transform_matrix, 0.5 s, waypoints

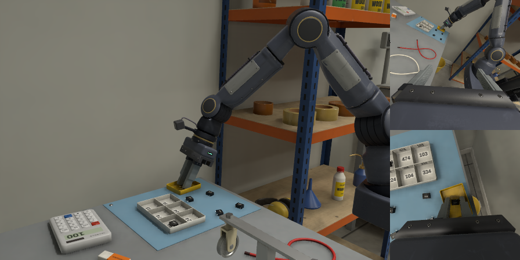R 404 -606 17, 41 -15 -90, -36 -93 0, 23. L 408 40 220, -29 -87 -40, -91 12 40, 110. Camera 1115 14 414, -75 -62 -25, -64 77 2
right matrix: 0.839 -0.363 0.406 0.404 -0.328 -0.932 -0.154 -0.606 0.434 -0.004 -0.901 0.017; gripper: 0.023
left matrix: 0.301 -0.908 -0.292 0.408 -0.485 0.118 -0.866 0.040 0.821 0.402 -0.405 0.220; gripper: 0.110

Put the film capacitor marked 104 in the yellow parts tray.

right matrix: 0.838 -0.363 0.407 0.404 -0.328 -0.932 -0.155 -0.604 0.435 -0.003 -0.900 0.044; gripper: 0.024
left matrix: 0.300 -0.908 -0.292 0.408 -0.484 0.119 -0.867 0.040 0.822 0.401 -0.404 0.221
